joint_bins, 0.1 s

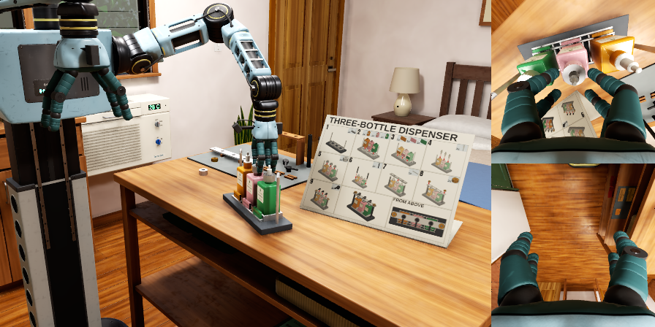R joints 115 21 -101 64 -69 98 133, 555 -125 383, 0 0 -100, 0 100 0, 112, tips 19 -66 131, 19 66 131, -19 66 131, -19 -66 131. L joints -42 121 13 98 -68 55 165, 446 420 149, 0 0 -100, -85 53 0, 39, tips 19 28 131, 19 -27 131, -19 -27 131, -19 27 131. Torso joints 795. Base. Camera 1315 -444 548, -70 64 -31, 67 74 1

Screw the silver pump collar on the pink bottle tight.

128 128 128 128 128 128 128 255 128 128 128 128 128 128 128 128 128 128 128 128 128 128 128 128 128 128 128 87 128 128 128 128 128 128 128 128 128 128 128 128 128 128 128 128
